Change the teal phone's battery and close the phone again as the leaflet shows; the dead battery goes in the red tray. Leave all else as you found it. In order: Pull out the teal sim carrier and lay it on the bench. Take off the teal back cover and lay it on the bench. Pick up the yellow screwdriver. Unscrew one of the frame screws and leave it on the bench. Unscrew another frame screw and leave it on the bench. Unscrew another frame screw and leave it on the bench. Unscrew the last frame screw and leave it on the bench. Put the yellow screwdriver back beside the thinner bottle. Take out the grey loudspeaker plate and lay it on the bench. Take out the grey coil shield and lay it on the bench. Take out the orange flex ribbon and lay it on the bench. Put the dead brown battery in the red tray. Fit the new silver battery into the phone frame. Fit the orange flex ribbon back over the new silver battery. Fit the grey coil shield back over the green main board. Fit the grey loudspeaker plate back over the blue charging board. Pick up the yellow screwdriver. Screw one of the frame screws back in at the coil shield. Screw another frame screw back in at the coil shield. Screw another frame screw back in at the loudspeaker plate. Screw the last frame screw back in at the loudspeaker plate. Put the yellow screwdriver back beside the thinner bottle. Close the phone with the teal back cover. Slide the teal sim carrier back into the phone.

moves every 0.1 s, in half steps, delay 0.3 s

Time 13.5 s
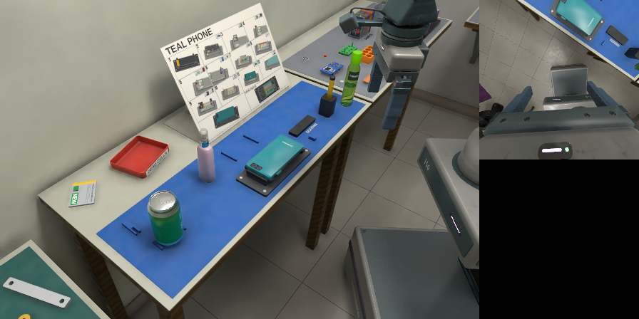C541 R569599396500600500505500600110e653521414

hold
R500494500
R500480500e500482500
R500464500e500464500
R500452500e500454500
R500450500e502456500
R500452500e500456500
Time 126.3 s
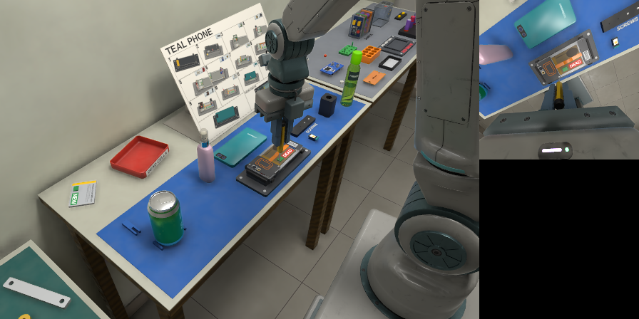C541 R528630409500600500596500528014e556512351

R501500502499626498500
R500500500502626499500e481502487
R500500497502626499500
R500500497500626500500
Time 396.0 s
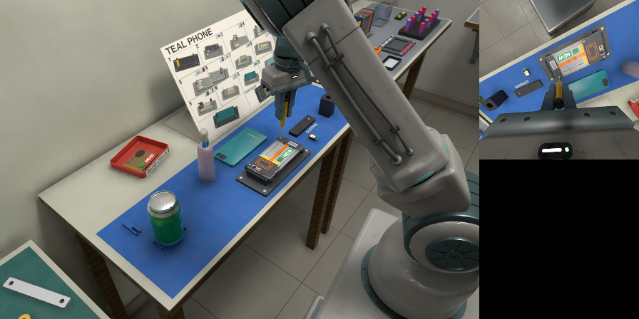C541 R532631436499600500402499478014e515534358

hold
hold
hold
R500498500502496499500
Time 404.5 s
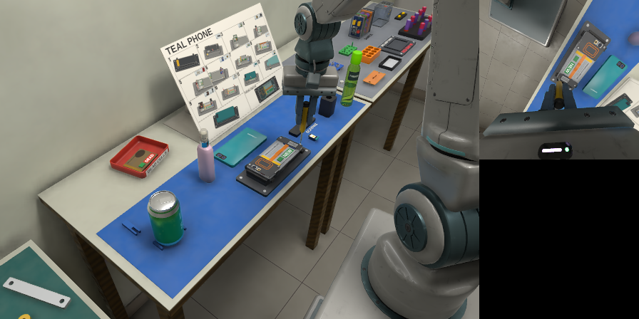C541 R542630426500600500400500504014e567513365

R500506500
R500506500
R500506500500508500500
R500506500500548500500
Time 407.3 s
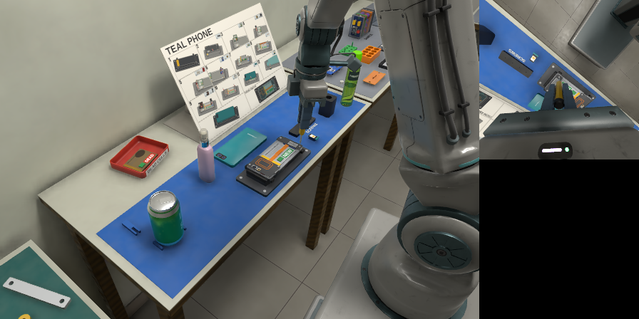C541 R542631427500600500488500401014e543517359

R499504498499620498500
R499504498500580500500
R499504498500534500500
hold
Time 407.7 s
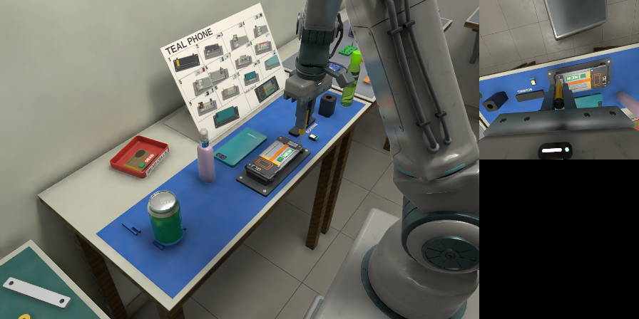C541 R542631427500600500416500446014e532521356

hold
R500504500
hold
hold
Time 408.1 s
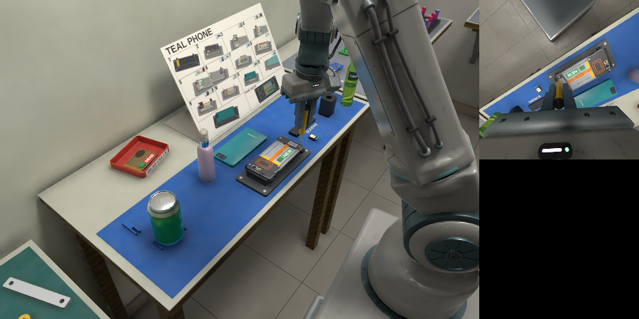C541 R542631427500600500409500459014e530522356

hold
R500498500
R500494500500492500500
R500494500500450500500
R500496500501404502500
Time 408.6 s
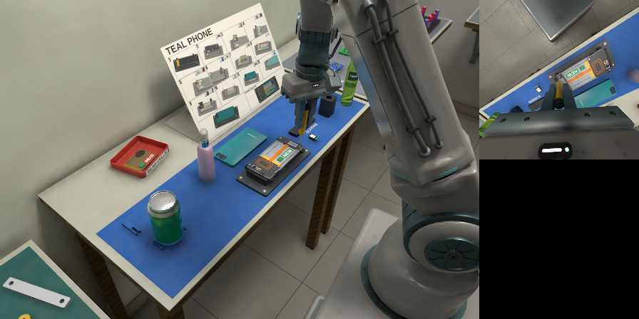C541 R542631427500600500409500459014e530522356

R500498500501380502500
R501500502501376502500
R500500500500374500500
R501500502501374502500
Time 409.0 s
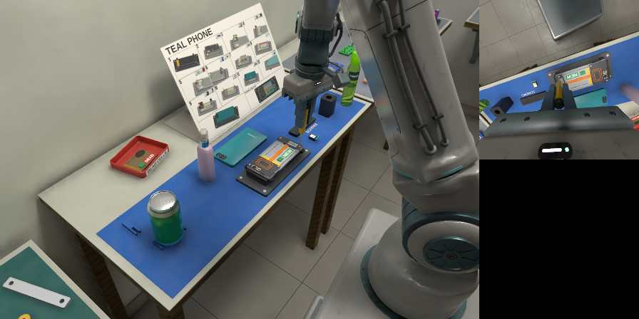C541 R542630427500600500435500424014e538518357

R500498500501374502500
R500500500501374502500
R498500501500374500500
R498500501500374500500
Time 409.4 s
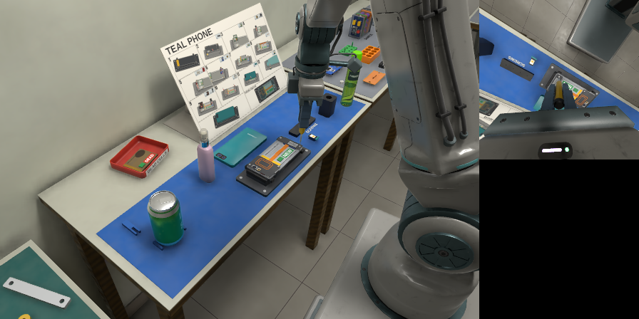C541 R542631427500600500519500402014e546516359

R498500501500374500500
R500500500500374500500
R500500500501372502500
R500500500501372502500
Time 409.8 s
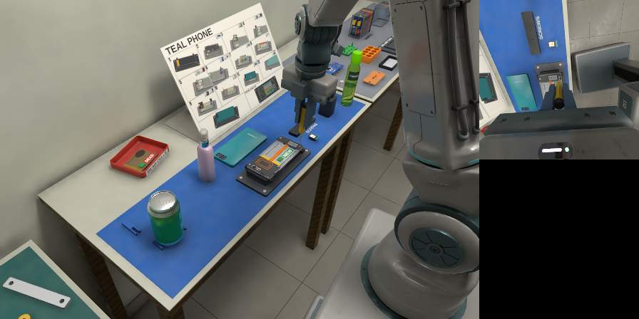C541 R542631427500600500588500453014e552514361

R499500498500374500500
R499500498500374500500
R500498500500374500500
R500498500500374500500
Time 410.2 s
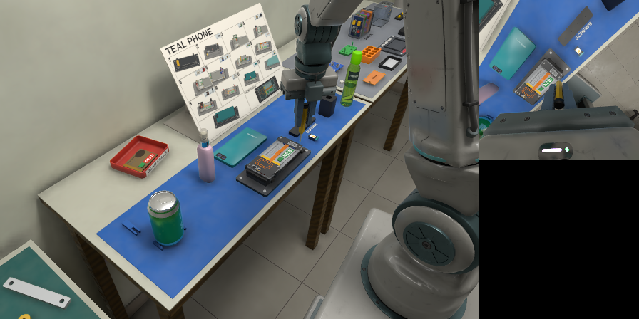C541 R542631427500600500592500540014e557514362

R499500498500374500500
R499500498500372500500
R502500499500372500500
R502500499501374502500
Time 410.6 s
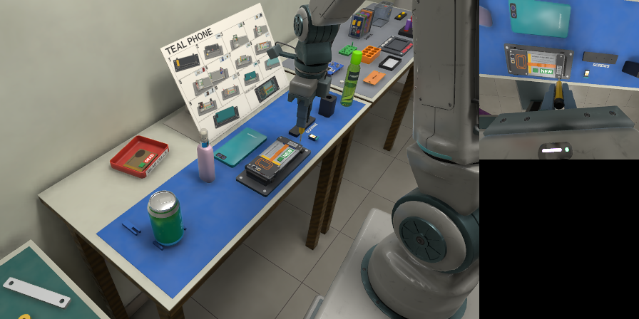C541 R542631427500600500526500596014e560513364

R500500500500374503500
R500500500500374500500
R500500500500374500500
R502502499500382500500
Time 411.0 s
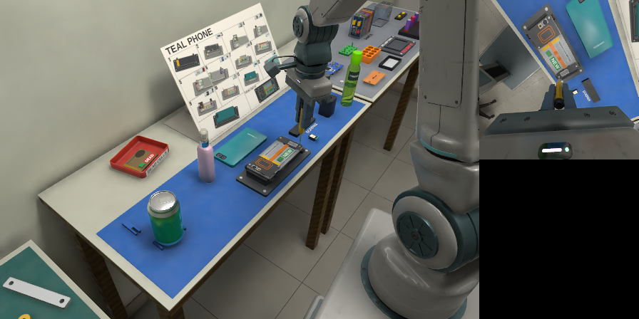C541 R542631426500600500441500581014e564513364

R502504499500422500500
R500510500500476500500
R500508500500544500500
R500504500500596500500
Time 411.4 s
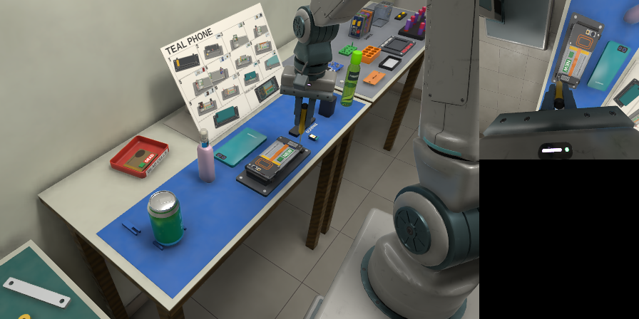C541 R542631426500600500400500506014e566513366

R498504501500622500500
R498504501500628500500
R498504501500630500500
R498504501500630500500
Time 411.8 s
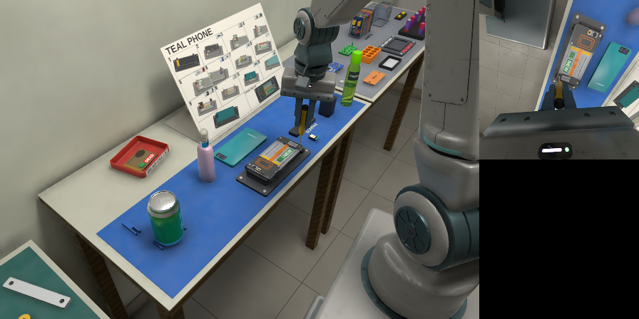C541 R542632427500600500411500545014e564513366

R498504501500630500500
R498504501500628500500
R498504501500628500500
R498504501500630500500e474504494
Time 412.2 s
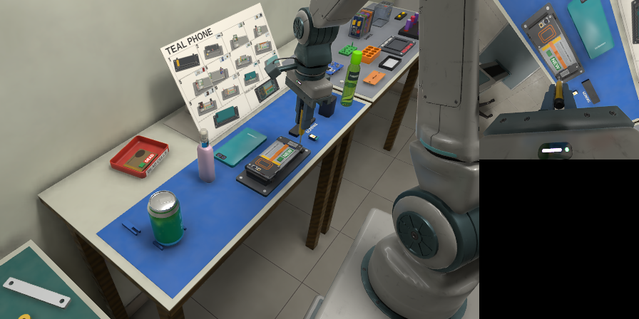C541 R542632427500600500479500598014e561514364

R500504500500630500500
R500504500500630500500
R501504502500630500500
R501504502500630500500
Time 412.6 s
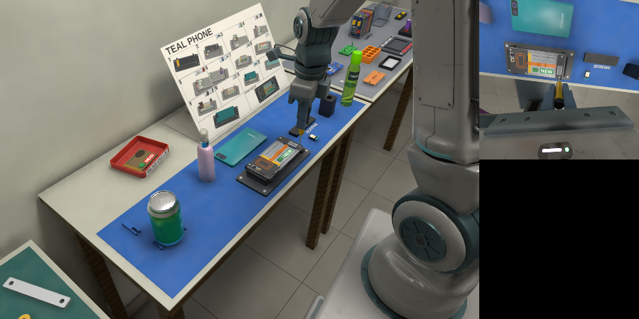C541 R542632427500600500564500577014e557514363

R500504500499628498500
R500504500500628500500
R500504500500630500500
R500504500500630500500
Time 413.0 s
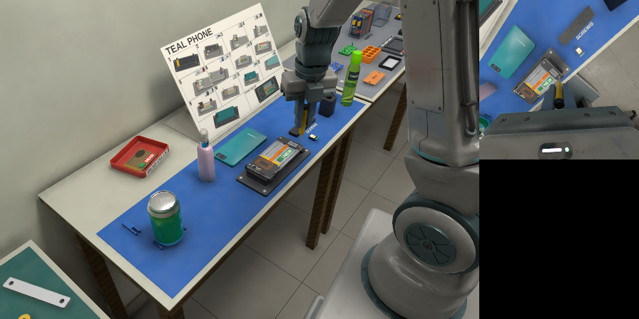C541 R542632427500600500600500498014e552515362

R500504500499630498500e461510491
R500504500499630498500
R499504498499628498500
R499504498499628498500
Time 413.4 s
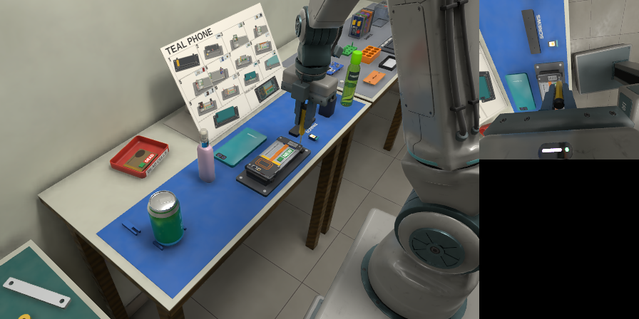C541 R542631427500600500561500421014e547516360

R499504498499630498500
R499504498499630498500
R499504498499628498500e439526487
R499504498499620498500
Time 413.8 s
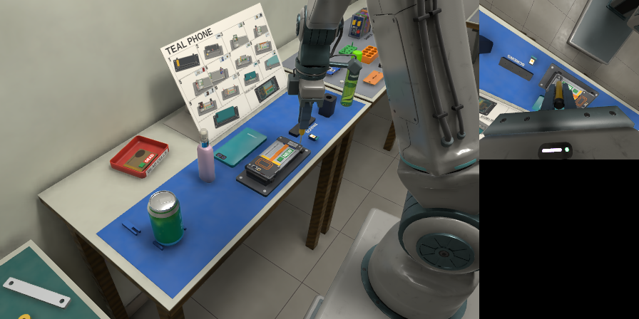C541 R542631427500600500477500403014e539518358

R497504500500580497500
R497504500502534499500
R500504500500508500500
hold
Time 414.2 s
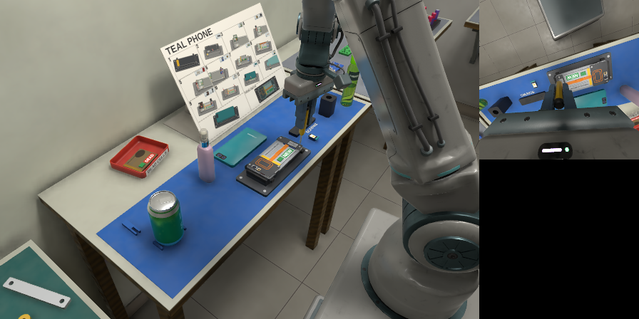C541 R542631427500600500412500453014e528523355

hold
R500498500
R500494500500492500500
R500494500501452502500
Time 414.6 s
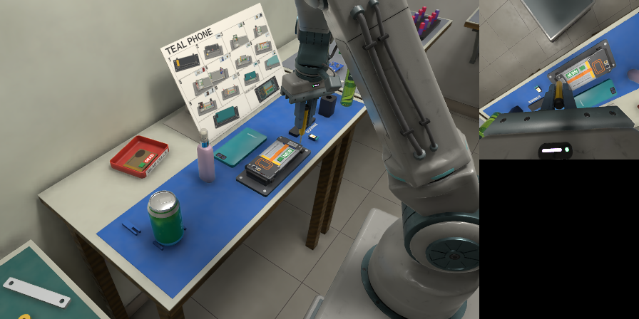C541 R542631427500600500409500459014e528523355

R500496500501406502500
R501498502501380502500
R500500500500374500500
R500500500501374502500
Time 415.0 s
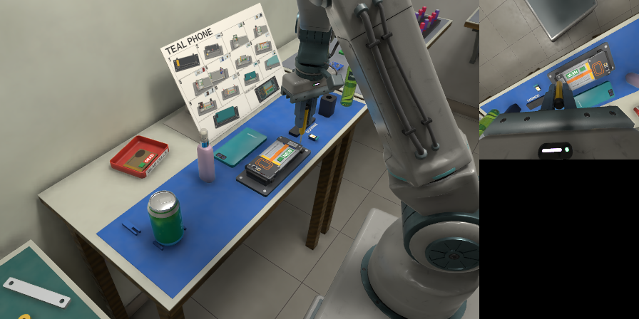C541 R542631427500600500420500440014e533520356

R500498500501374502500
R500498500501374502500
R498500501500374500500
R498500501500374500500
